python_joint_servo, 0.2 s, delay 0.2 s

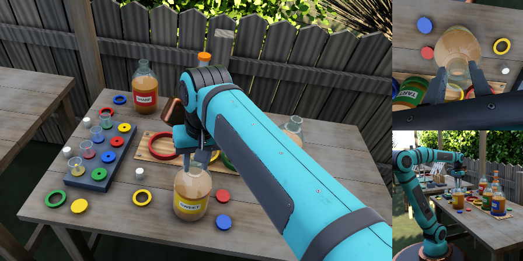R joints -11 -29 126 0 83 9, 355 56 196, 0 0 -100, -3 100 0, 35. Camera -23 169 691, 70 -19 -69, -18 -98 9
arm.servo_j([-0.188, -0.511, 2.202, -0.001, 1.449, 0.157])
arm.gripper.move(0.035)

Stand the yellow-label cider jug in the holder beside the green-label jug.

arm.servo_j([-0.145, -0.470, 2.115, -0.001, 1.495, 0.115])
arm.gripper.move(0.025)
